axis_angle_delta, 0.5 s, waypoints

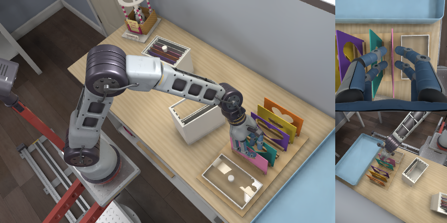R 721 -428 156, 1 -41 -91, -100 -3 0, 16, tips 18 -16 146, 18 16 147, -18 16 146, -18 -16 146. Base. Camera 331 -719 1195, 24 51 -83, 72 -67 -21

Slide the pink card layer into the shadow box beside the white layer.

position: 0.0 0.0 0.0; gripper: 0.2; thumb: 0.0 0.7 0.0; index: 0.0 -0.9 0.0; middle: 0.0 -0.6 0.0; ring: 0.0 0.6 0.0
